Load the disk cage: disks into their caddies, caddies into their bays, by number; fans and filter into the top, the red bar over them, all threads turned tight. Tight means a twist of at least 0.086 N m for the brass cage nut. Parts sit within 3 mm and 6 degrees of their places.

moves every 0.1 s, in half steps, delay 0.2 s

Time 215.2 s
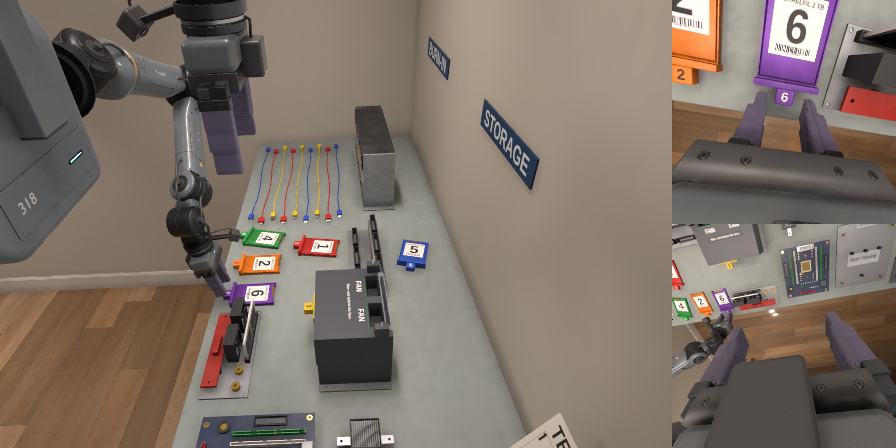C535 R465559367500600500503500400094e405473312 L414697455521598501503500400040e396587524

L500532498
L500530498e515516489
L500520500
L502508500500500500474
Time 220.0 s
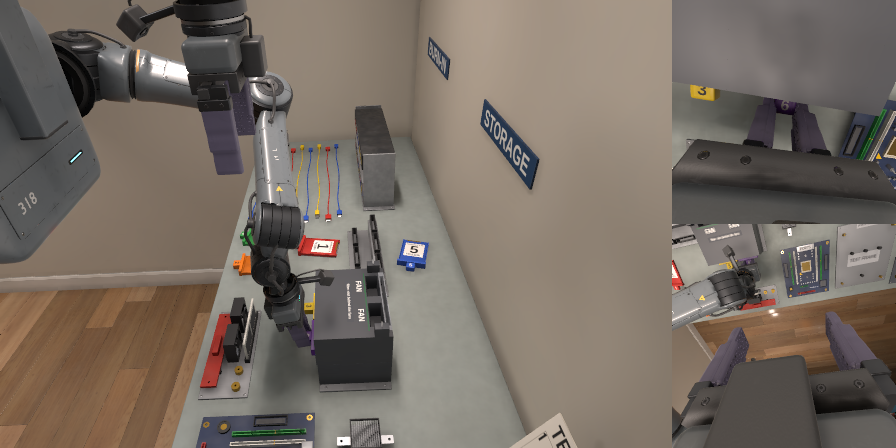C535 R465559367500600500503500400094e405473312 L472685401521598501502500400023e457578464

hold
hold
L508500500499500498513
hold
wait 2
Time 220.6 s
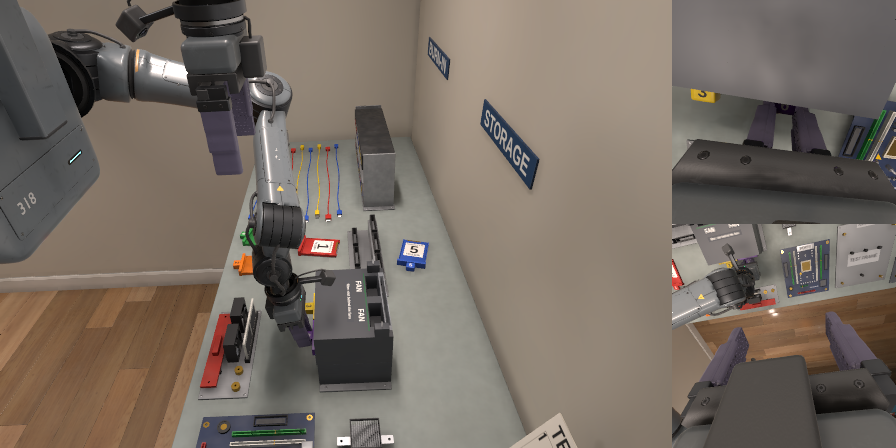C535 R464560367500600500503500400094e405473312 L472685401520598500502500400023e457578464

hold
L506498501
L504496501
L498484500
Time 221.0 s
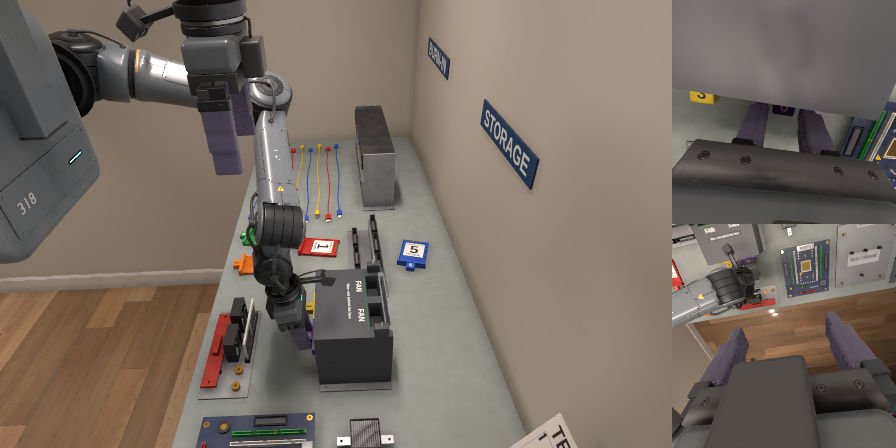C535 R464560367500600500503500400094e405473312 L473685401520598500502500400036e457578465

L487470501500500500504
L474470512
L466478531
L455488559
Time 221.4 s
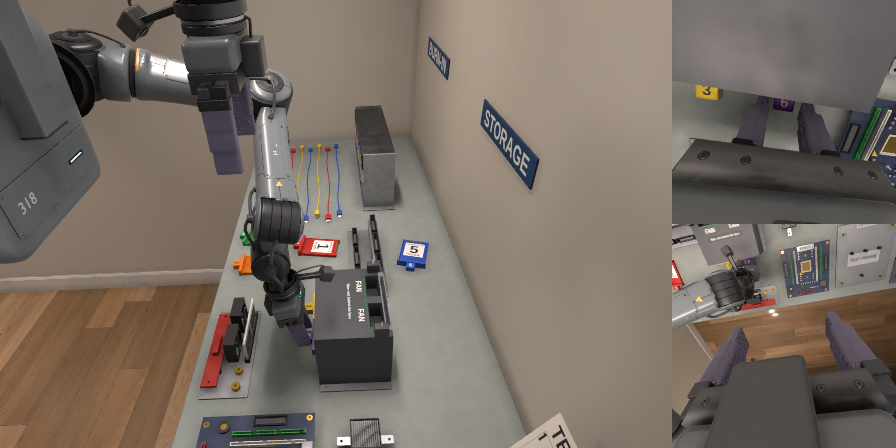C535 R465559367500600500503500400094e405473312 L471681401521598500502500400036e457576467

L443496583
L434506599e465490590
L433512603
L431518604
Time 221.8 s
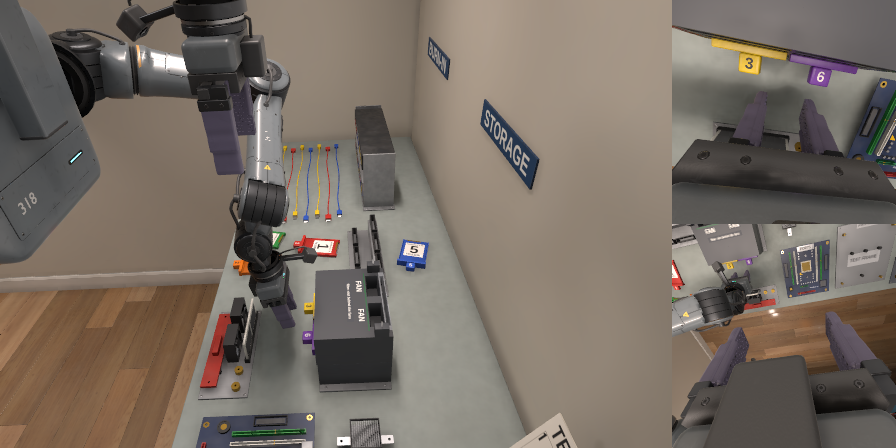C535 R465559367500600500503500400094e405473311 L460679416521598500502500400040e452574483

L429522604
L431524603e400510611
L434526601e371518614
L431528603e354508606
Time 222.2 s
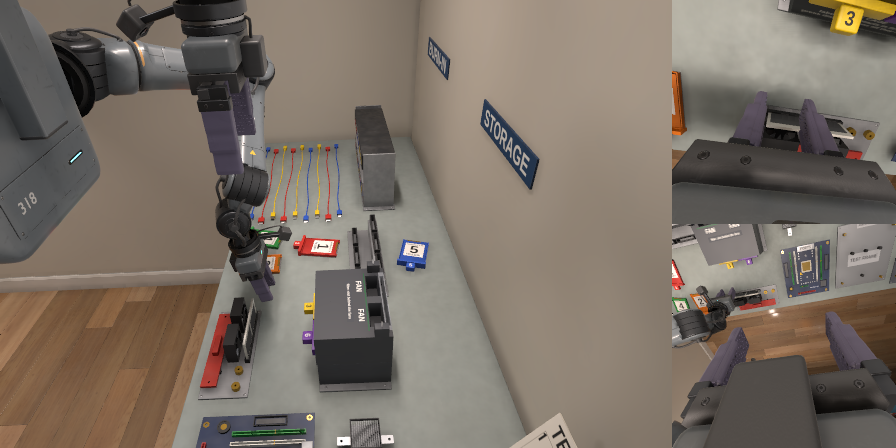C535 R465559367500600500503500400094e405473311 L445683439521598500502500400040e435574507

L431526603e350492589
L433526603e353480571
L433526603e368468552
L439524598e389464534
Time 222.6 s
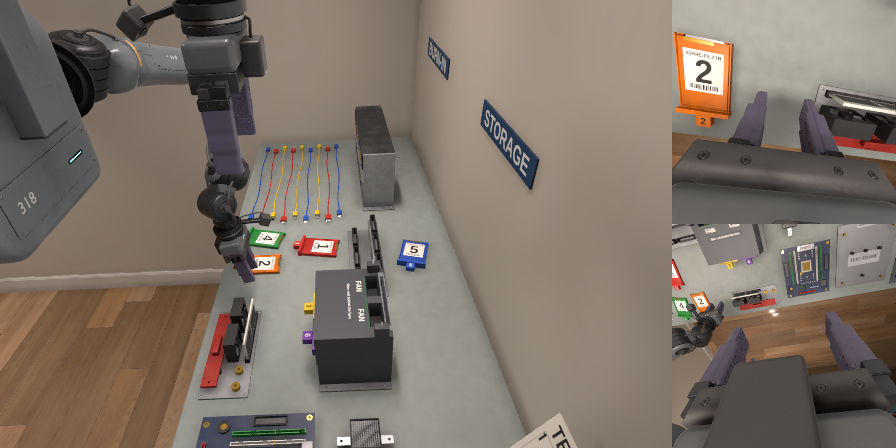C535 R465559367500600500503500400094e405474311 L430688461520598500502500400040e404574527

L445524589500500498500
L457526566
L473526541
L489518518
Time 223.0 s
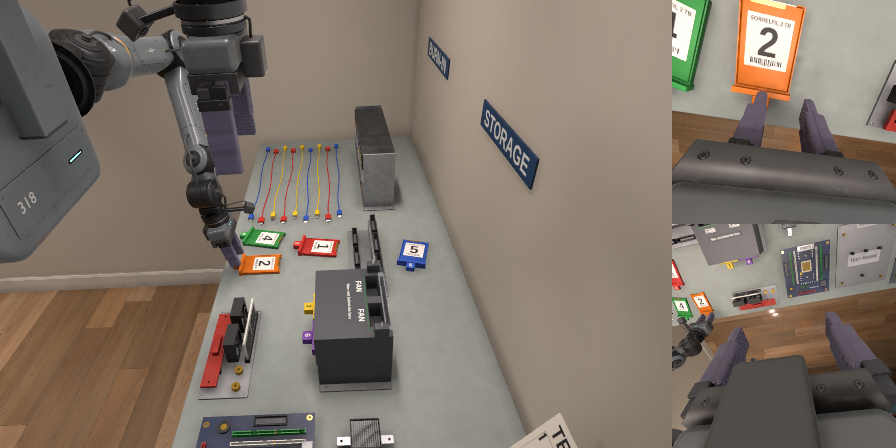C535 R465560367500600500503500400094e405473311 L417694482521598501503500400040e386567532

L497510505
hold
hold
hold
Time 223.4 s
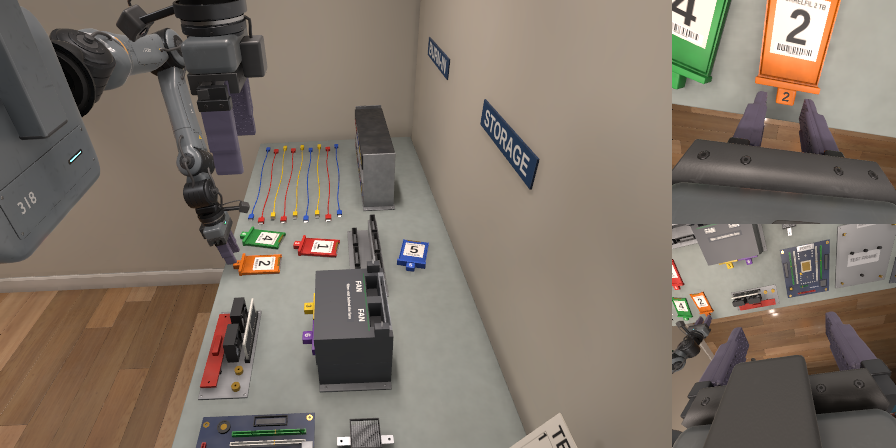C535 R465559367500600500503500400094e405473312 L415697486521598500502500400040e385568532

L500510498
L502522499
L502530499
L500530498
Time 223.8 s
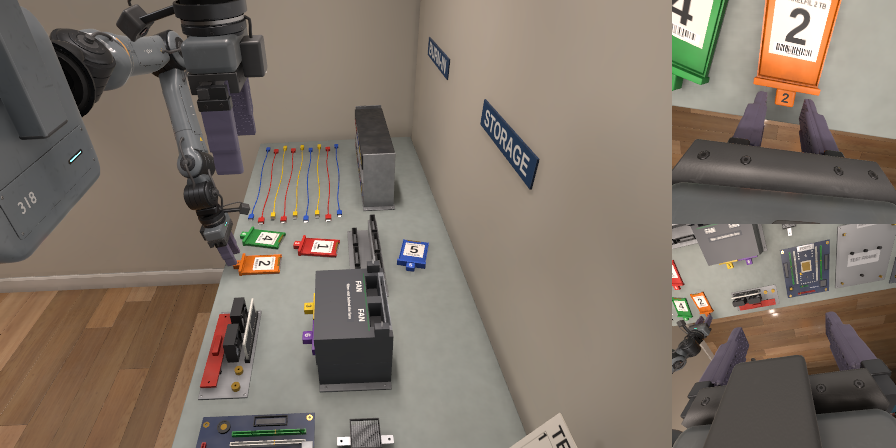C535 R465559367500600500503500400094e405473312 L415700485521598501502500400040e387570531

L500520498
L500508500500500500474
hold
hold
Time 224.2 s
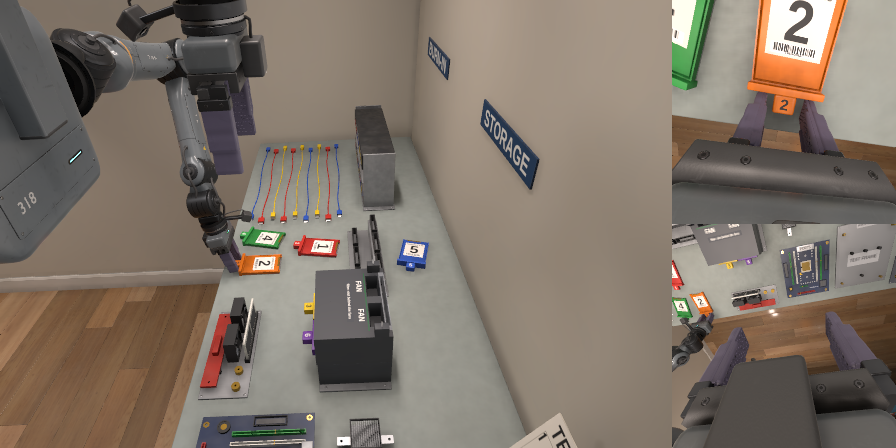C535 R465559367500600500503500400094e405473312 L415704485521598500502500400040e390573530

hold
hold
hold
L500498500
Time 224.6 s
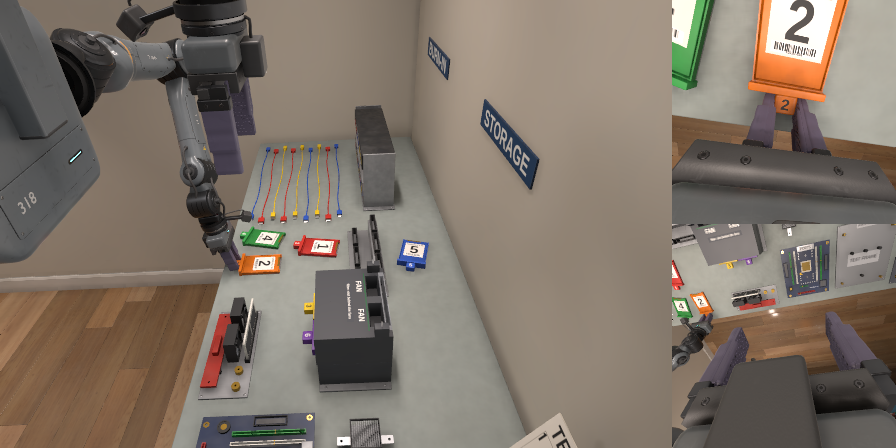C535 R465559367500600500503500400094e405473312 L415704485521598500502500400023e390573530

L500484500
L501466496
L509458482
L519456457
L530450429
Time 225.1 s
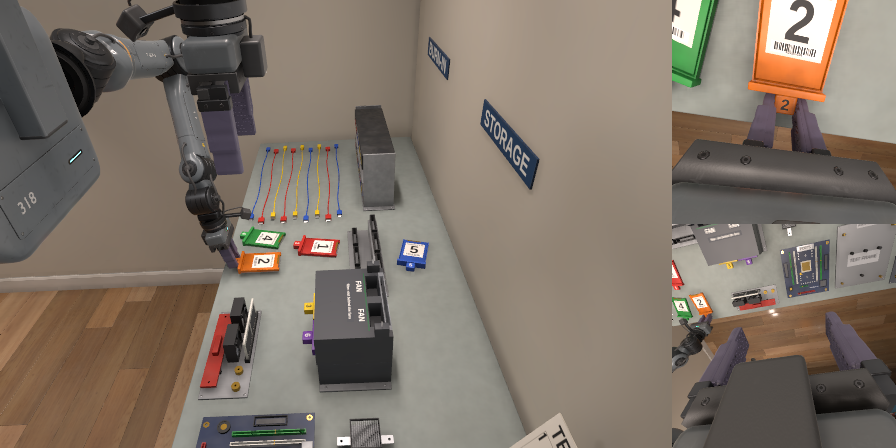C535 R465559367500600500503500400094e405473312 L415699484521598501502500400023e387570531

L535446408
L540444397
L540444395
L542446395
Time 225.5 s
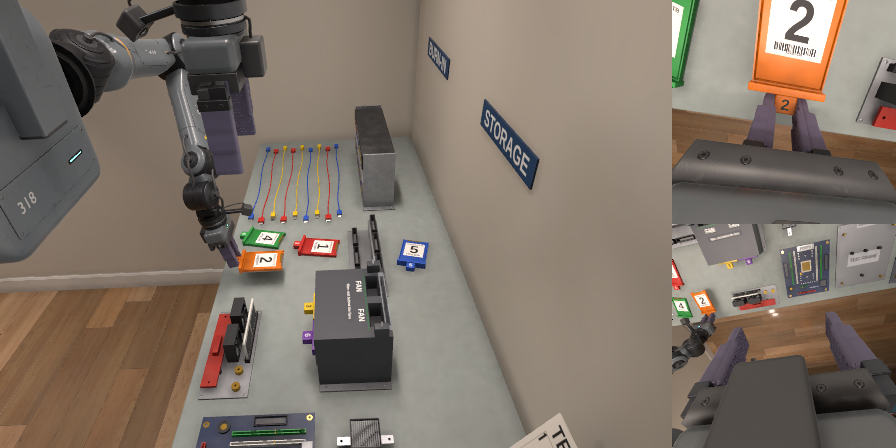C535 R465559367500600500503500400094e405473312 L422688468521598500502500400023e395573529

L543448393
L545458392
L545472394e648534378
L539496402e634506374
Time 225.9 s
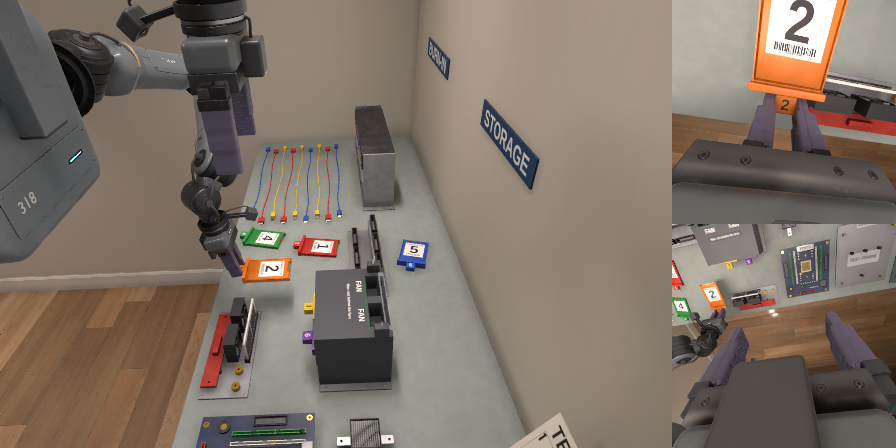C535 R465559367500600500503500400094e405473312 L431677444521598500502499400023e422584514

L537514418e599496391
L535520443e555500429
L532516463
L523508483
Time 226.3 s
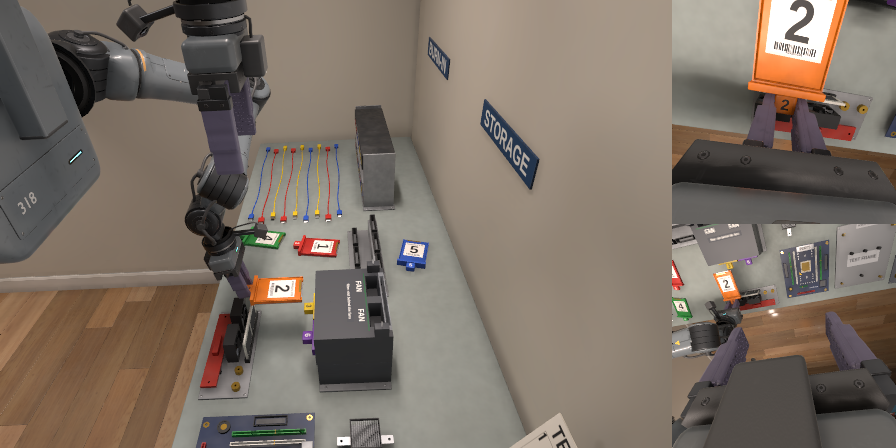C535 R465559367500600500503500400094e405473312 L439677425521598501502500400023e443585491

L510504494
hold
hold
hold
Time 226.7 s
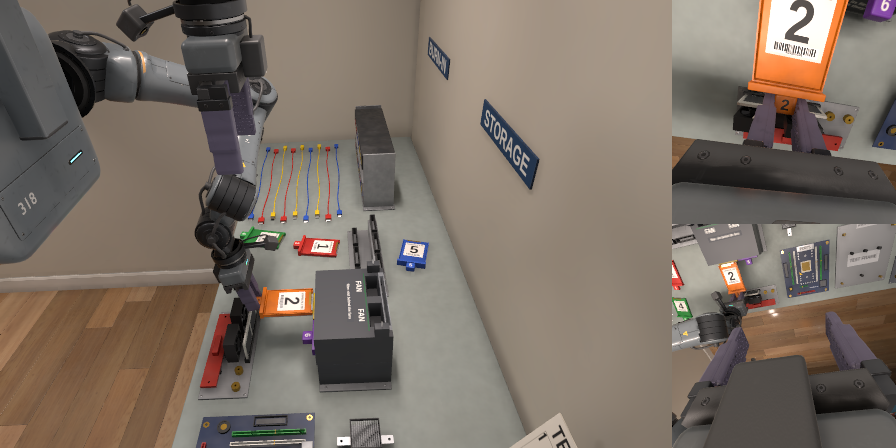C535 R465559367500600500503500400094e405473312 L443678421521598500502500400023e444586489

L512498501
L526498502
L547498503
L561500503
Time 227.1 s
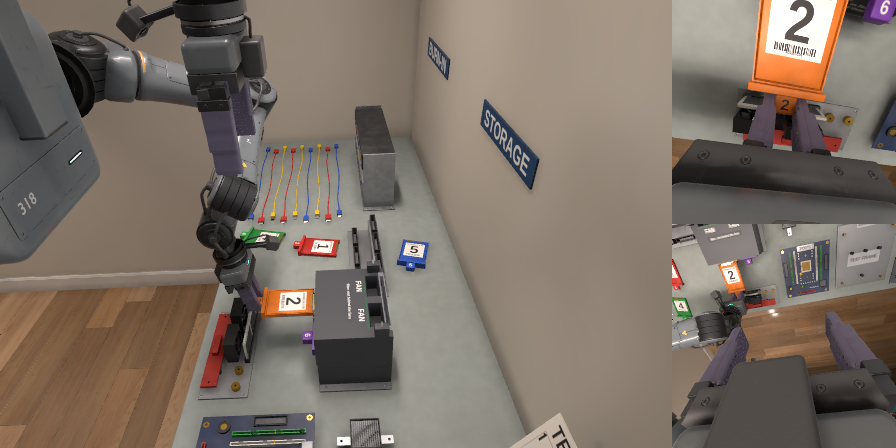C535 R465559367500600500503500400094e405473312 L446678421521598500502500400023e444585490

L580500501
L586500503
L580500503
L563500503
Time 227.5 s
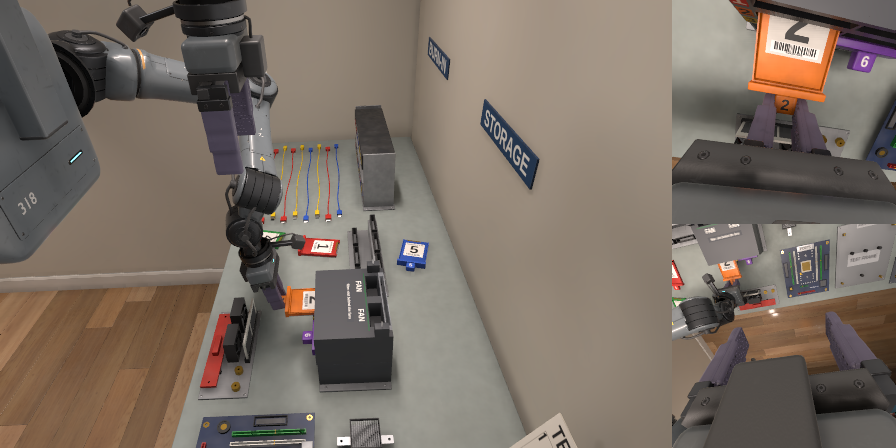C535 R465559367500600500503500400094e405473312 L462678422521598501502500400023e446582490

L543500500
L527500500
L512500501
hold
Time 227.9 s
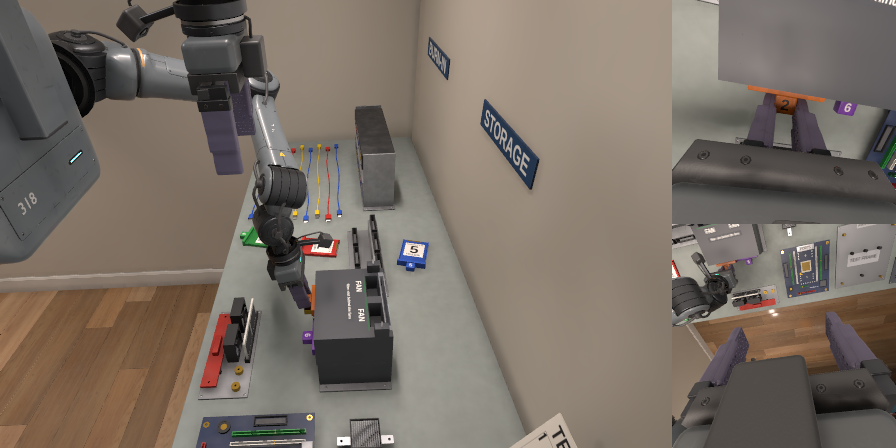C535 R465560367500600500503500400094e405473312 L472678422520598500502500400023e447581489

hold
hold
L506500501500500498513
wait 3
L504498499
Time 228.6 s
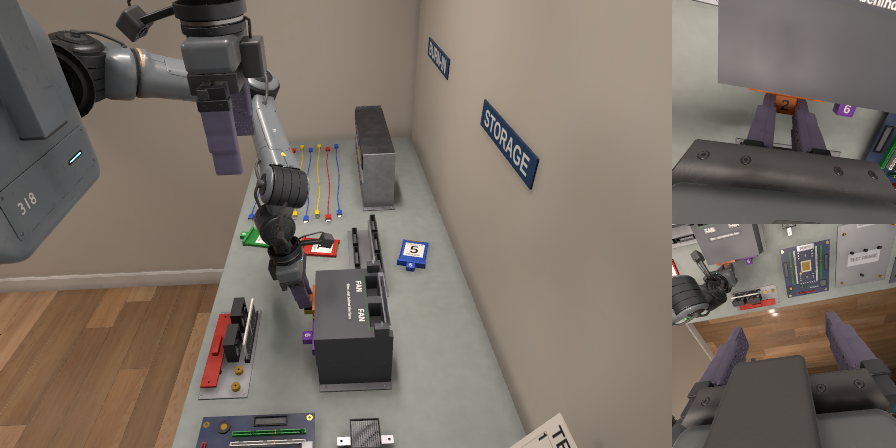C535 R464560367500600500503500400094e405474312 L472678422520598501502500400033e447581489

L498484500
L489470501499498498504e502480509
L480468516500494500500
L480474532500488502500
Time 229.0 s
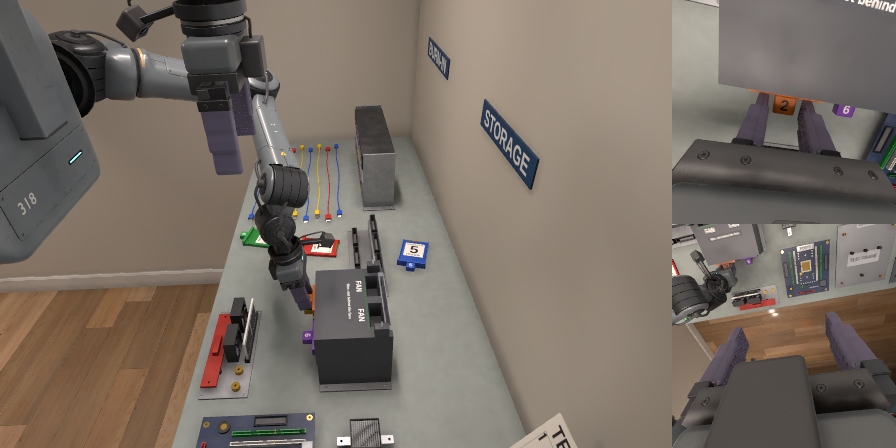C535 R465559367500600500503500400094e405473312 L472676422521598500503500400040e447579490

L480484563497476503500
L481492594497464503500
L484494615499456506500
L492494626499450506500
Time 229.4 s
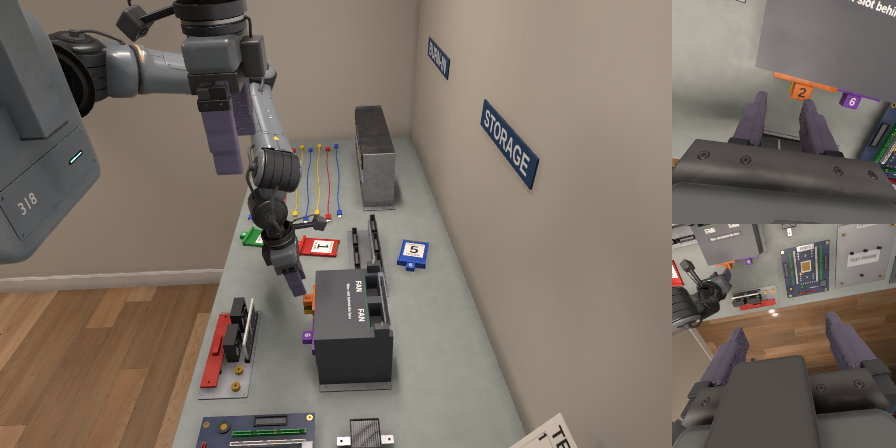C535 R465559367500600500503500400094e405474311 L467671432519598502516499401040e440575501

L508494628499446504500
L522494627499444504500e444474550
L540494621499442504500e461478534
L550494613501442502500e476484521
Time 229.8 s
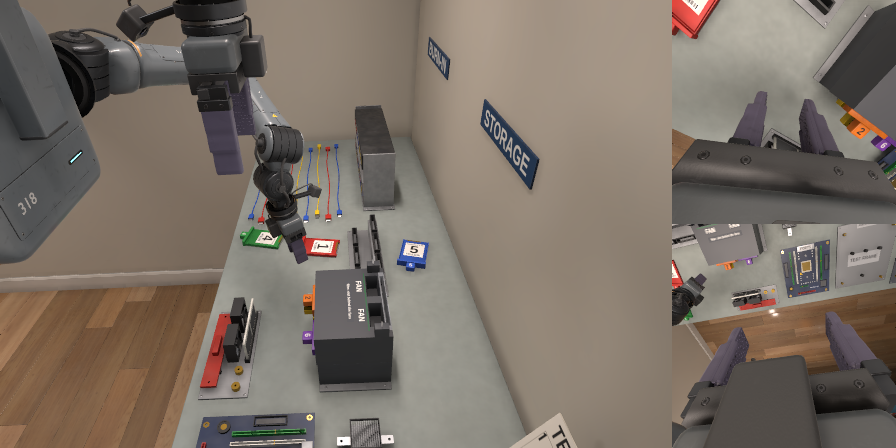C535 R464559367500600500503500400094e405473311 L467670460514599507553499415040e426571516

L546496598501450502500e489488510
L541496582502458500500
L532496562502468500500
L523496541502478500500
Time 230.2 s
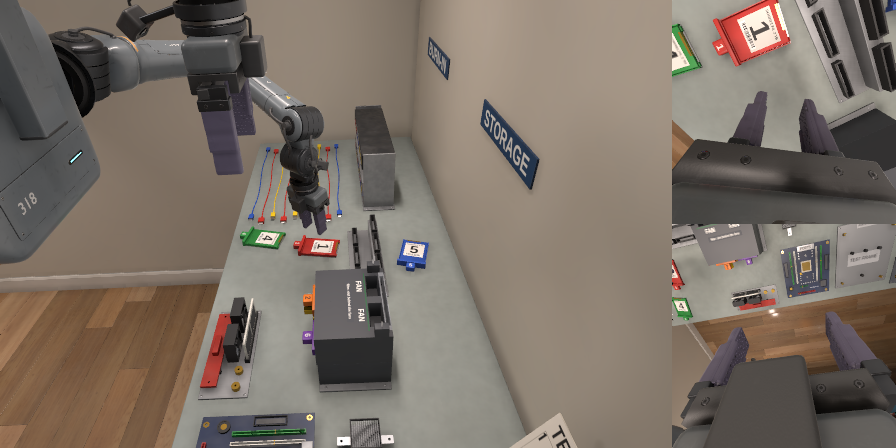C535 R465559367500600500503500400094e405473312 L477669483508599512582500443040e423568519

L513498522502488500500
hold
hold
L500500500
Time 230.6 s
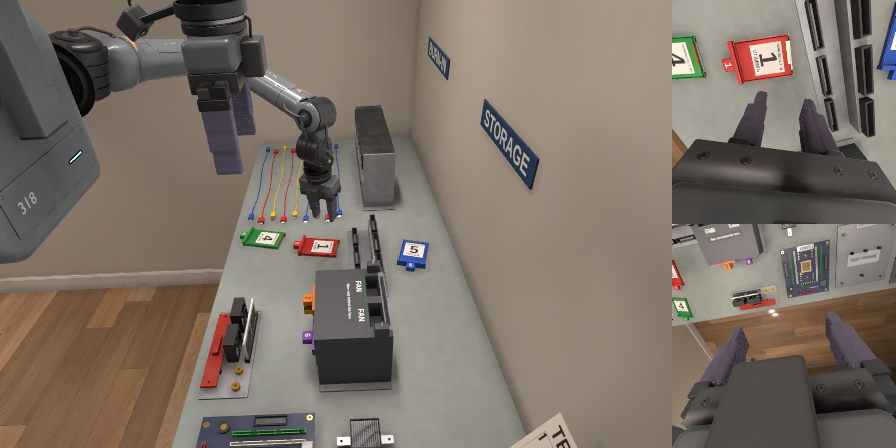C535 R465559367500600500503500400094e405473312 L482668491505599514590501456040e423568518

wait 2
B501500496
B503501483
B507501467
B510501451
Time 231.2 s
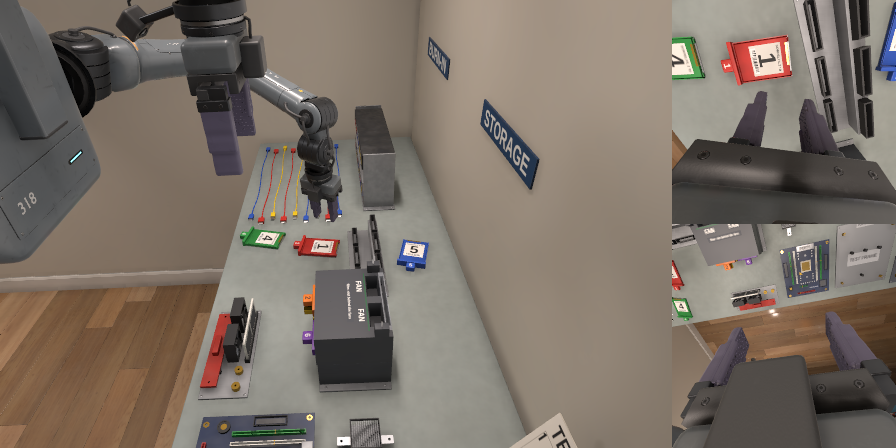C535 R465560365500600500501500400094e404473311 L484668489506599514589501454040e427568517

B511501440
B512502435
B512502435
B512501440
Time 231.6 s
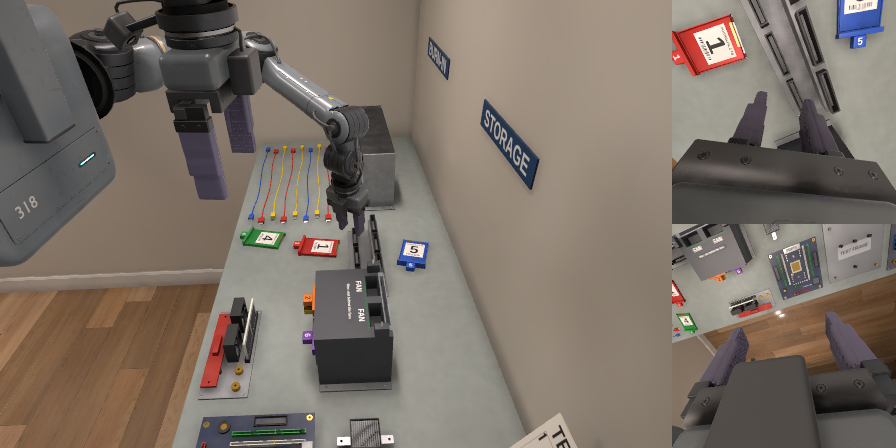C535 R464559350500600500483500401094e395473307 L505668468508599513579501439040e453568506

B510501450
B507501465
B503501482
hold
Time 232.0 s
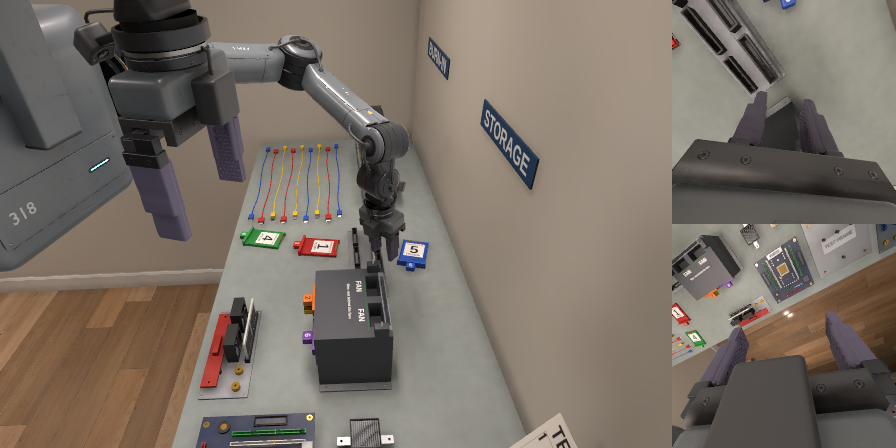C535 R462559336500600500468500405094e387473304 L520668447510599511569501428040e475568492

hold
hold
hold
L502502502
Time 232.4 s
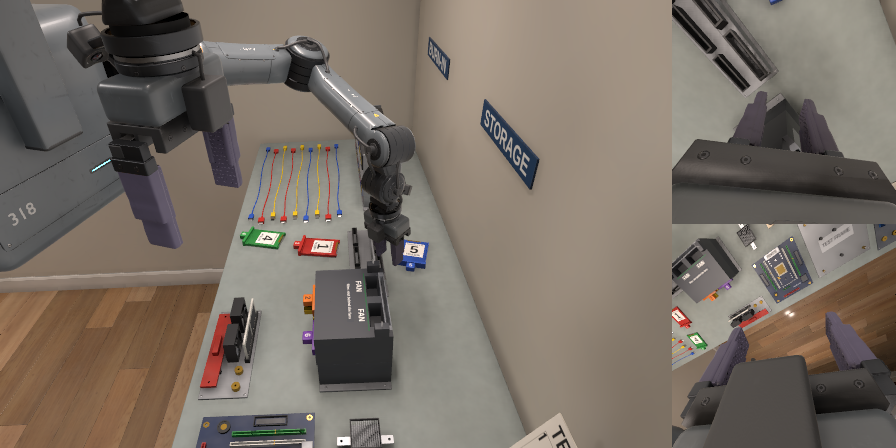C535 R462559335500600500468500405094e386473304 L521668446510599511568501427040e475568492

L508510513
L515524526500496500500
L528544549502486500500
L540562568502474498500
L547570579502460498500
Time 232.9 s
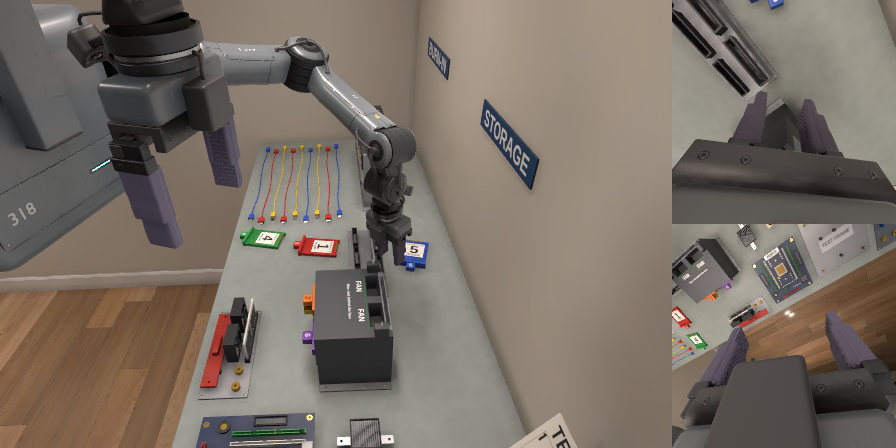C535 R462559335500600500468500405094e386473304 L523672450510599512570501429040e475570491

L548572583504452496500
L544564573506452495500
L535556562504458496500
L525546541504470496500
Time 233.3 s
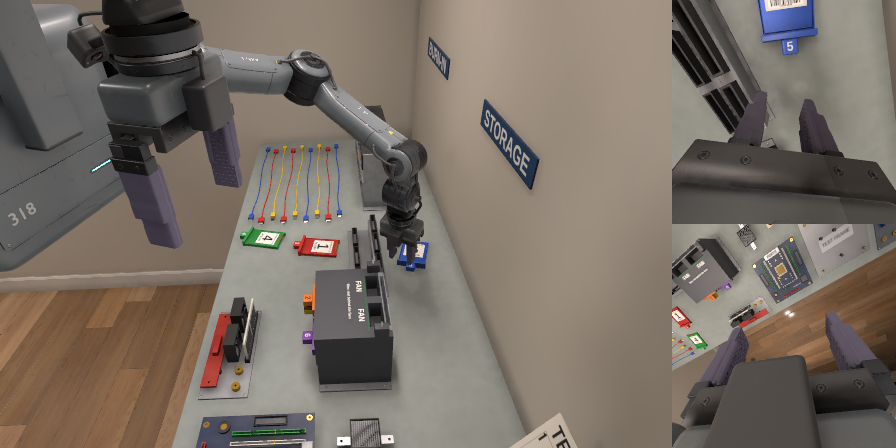C535 R462559335500600500468500405094e386473304 L533687467507598517589501454040e477578485

L515538526504482498500
L509524509502492498500
L502510502
L500502502
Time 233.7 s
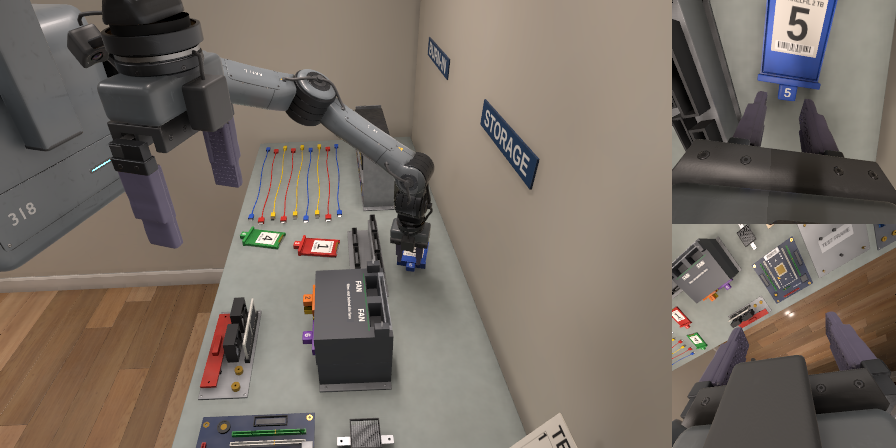C535 R462559335500600500468500405094e386473304 L538697476505598520596501472040e478584478

hold
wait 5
L498500500
hold
hold
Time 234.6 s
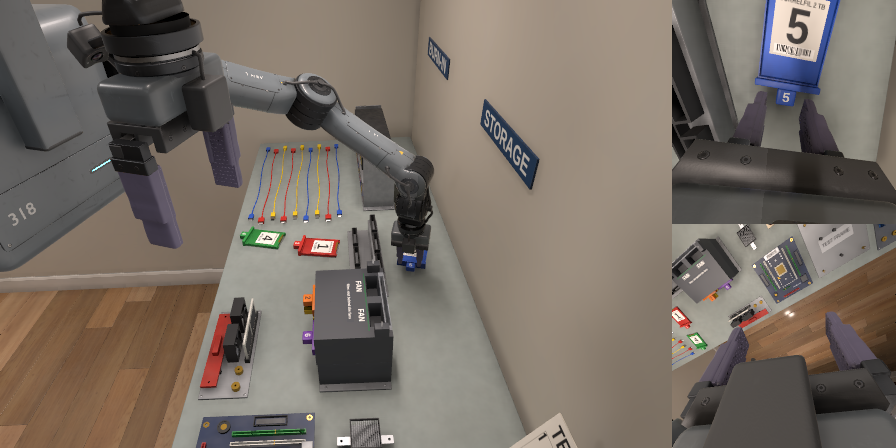C535 R462559335500600500468500405094e386473304 L538697476506598520596500472040e478584479

hold
L502510500
L502522500500498500500
L502532498
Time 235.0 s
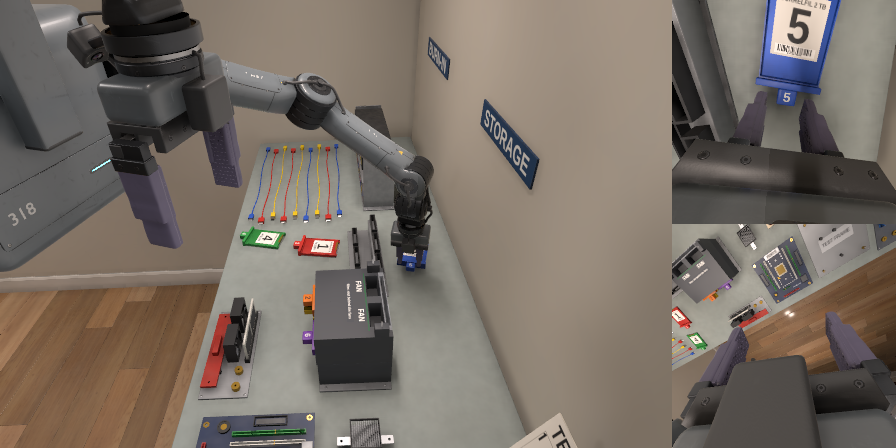C535 R462559335500600500468500405094e386473304 L538698476506598520596500472040e478585478

L504532500
L504520500
L500508502500500500474
hold
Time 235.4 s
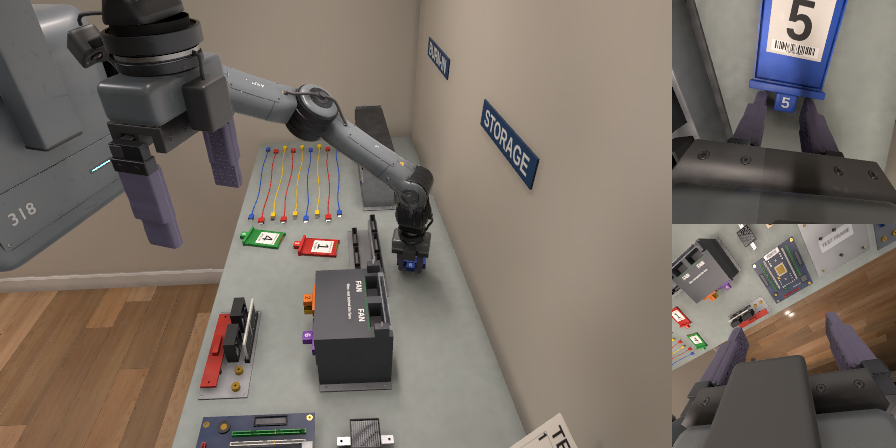C535 R462559335500600500468500405094e386473304 L539704476506598520596500473040e479589473

hold
hold
hold
hold
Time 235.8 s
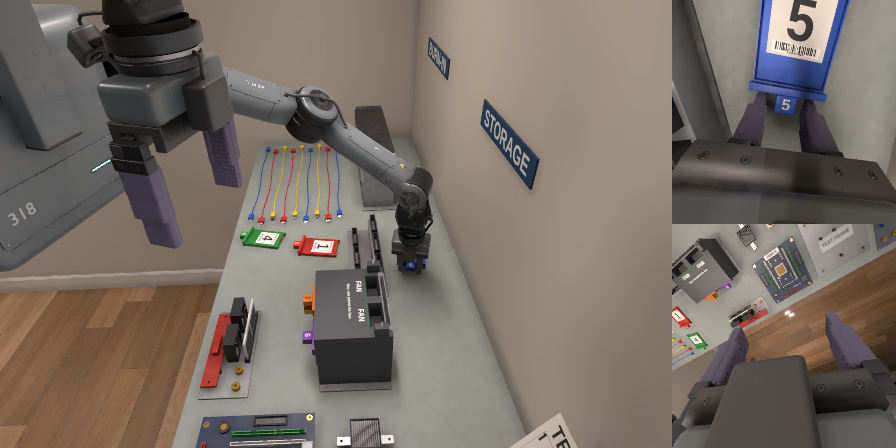C535 R462559335500600500468500405094e386473304 L539704476506598520596500473027e479589473

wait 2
L502496500
L500482500
L498460500
L484436502500506500500e493446561
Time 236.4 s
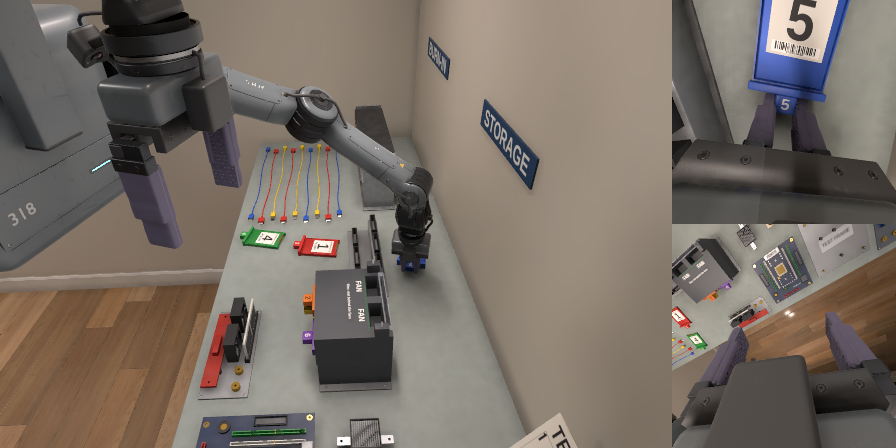C535 R462559335500600500468500405094e386473304 L539704476506598520596500473023e479588474

L468416498498514502500
L447404498498518502500
L433404491498522502500
L409424482496524504500
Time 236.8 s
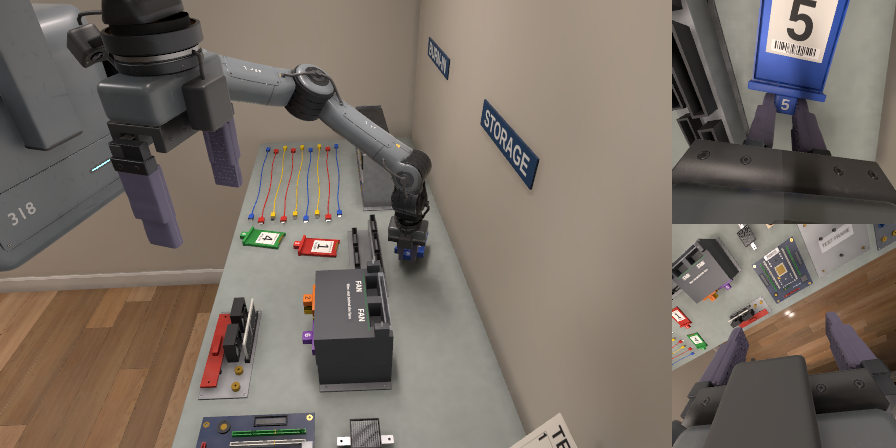C535 R462559335500600500468500405094e387473304 L534688475507598519594500466023e474575491

L392448474496524504500
L380472467498524504500
L375488462498524502500
L375500460498524502500
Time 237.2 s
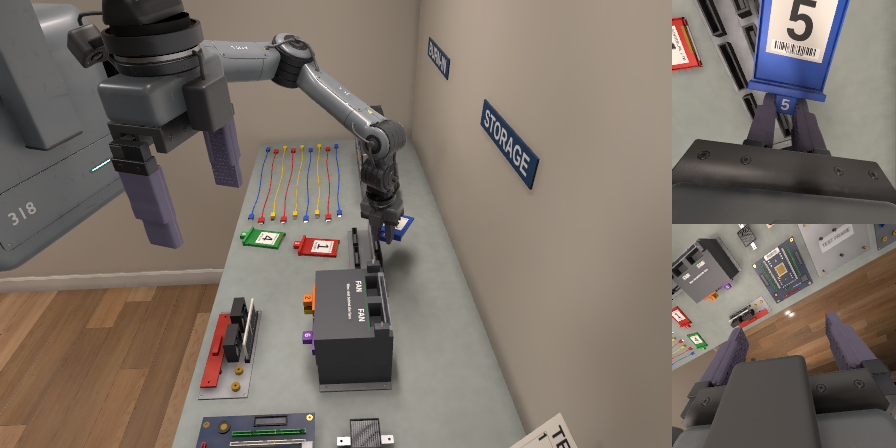C535 R462559335500600500468500405094e387473304 L513673471509598516587500450023e462567506

L379508459498524502500
L389516458498522502500
L403522459498518502500
L428524464498514502500
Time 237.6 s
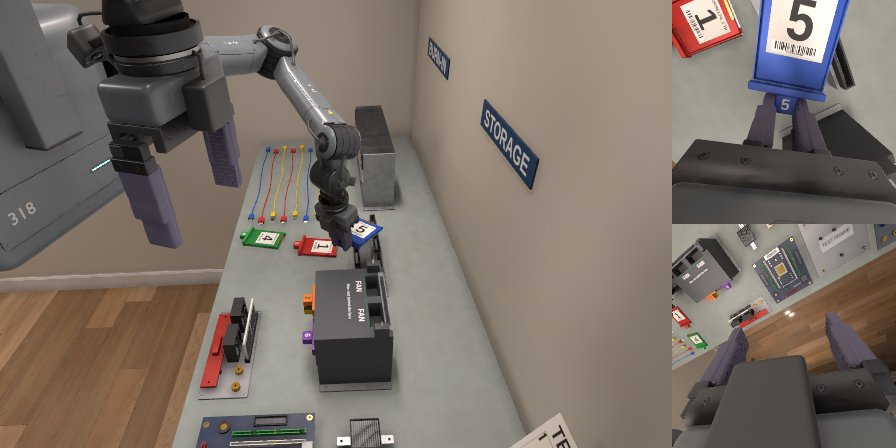C535 R462559335500600500468500405094e387473304 L486674463510599513576501435023e455566512

L453522473498512500500
L476514487500506500500e509506493
L491506495
hold
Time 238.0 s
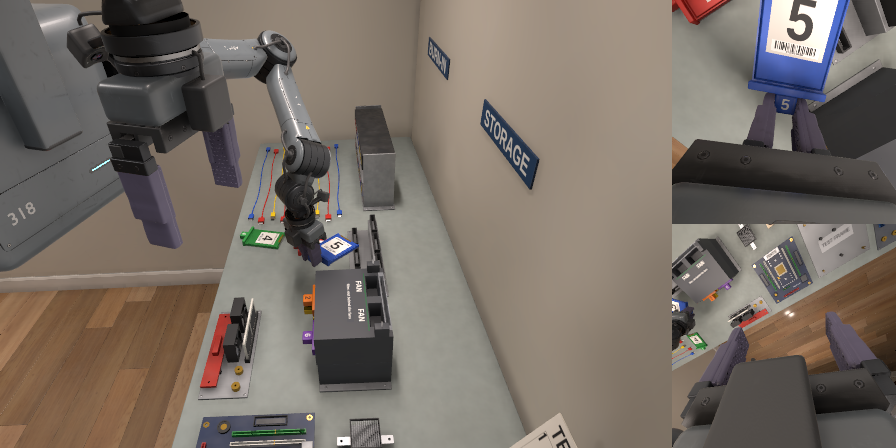C535 R462559335500600500468500405094e386473304 L472679456510599511569501428023e456569510

hold
hold
B499500504
B497499517
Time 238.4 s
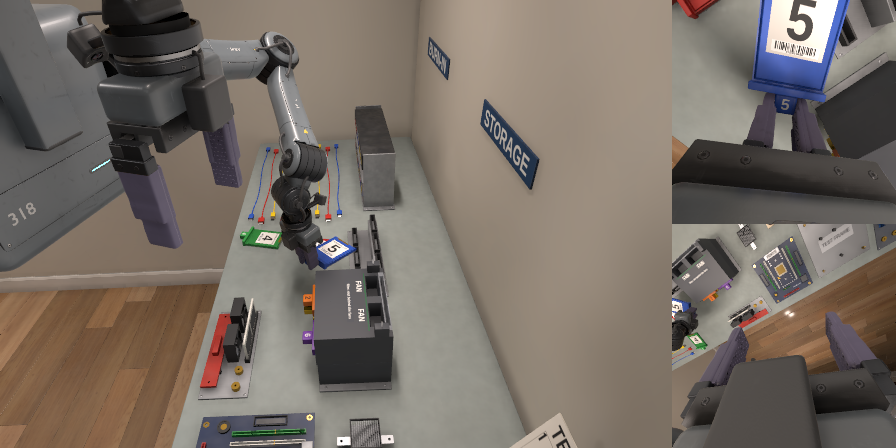C535 R462559335500600500468500405094e386473304 L472679455510599511569501428023e456569510

B493499534
B490498549
B488497559
B488497565
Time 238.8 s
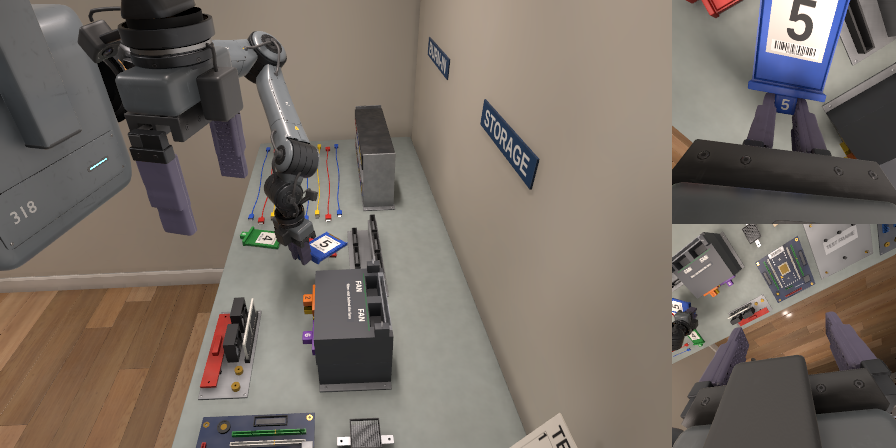C535 R463559344500600500477500403094e391473306 L463679464509599512576501435023e442569517

B488497565
B488497559
B490498548
B493499533
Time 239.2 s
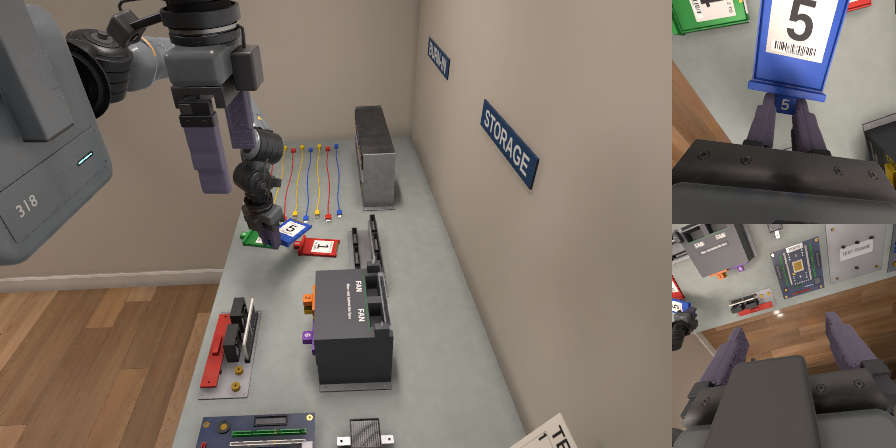C535 R465559361500600500496500400094e401473310 L440679479507599514587501451023e410569527

B497499517
hold
hold
hold
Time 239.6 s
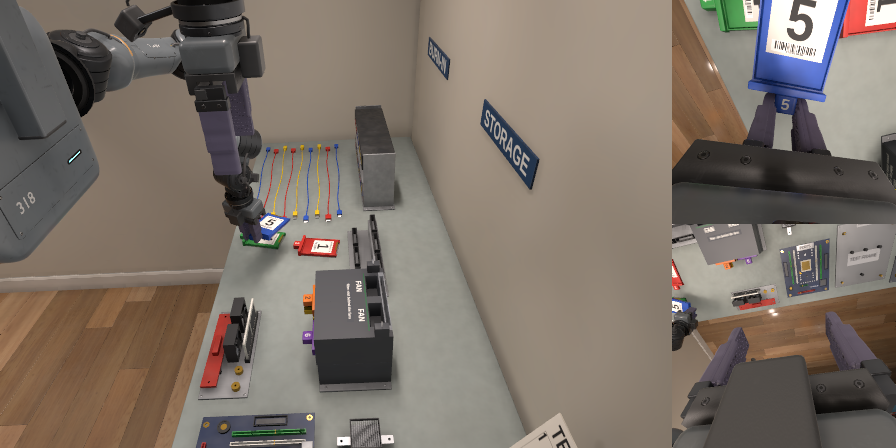C535 R464559367500600500502500400094e404473312 L432679483506599514590501456023e399569529

hold
L494500484500506500500
L486498464500512500500
L475498432500522500500
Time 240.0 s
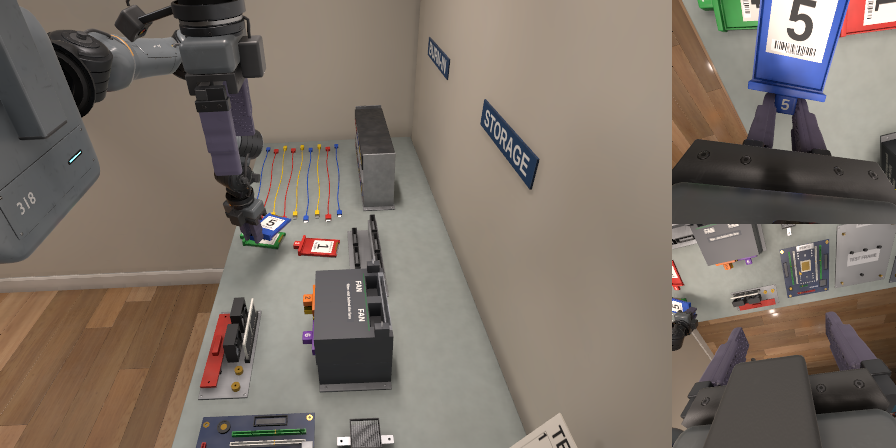C535 R464559367500600500502500400094e404473312 L432679482506599514589501455023e400570529

L469498406498532500500
L471500384498540500500
L477498375498542500500e602562428
L488498372500542498500e620564404
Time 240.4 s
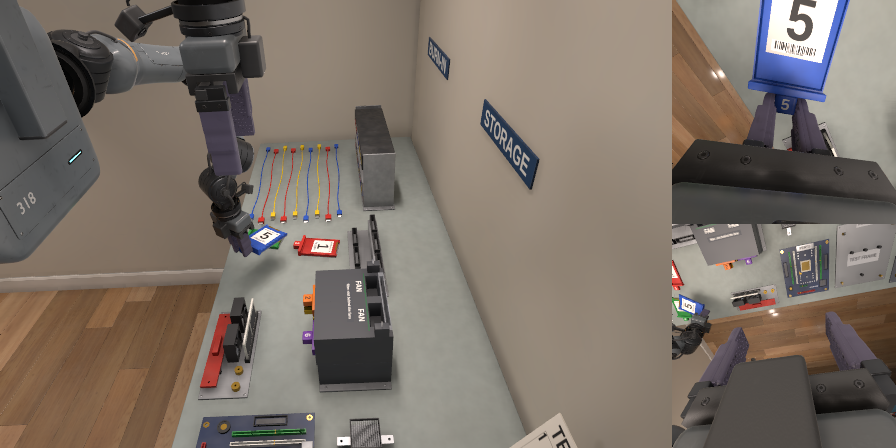C535 R464559367500600500502500400094e404473312 L426679463509599511577500436023e411578523

L496498371500542498500e631550375
L502498371500542498500e634526354
L510496375500540498500e629494334
L514496374501542496500e614466318
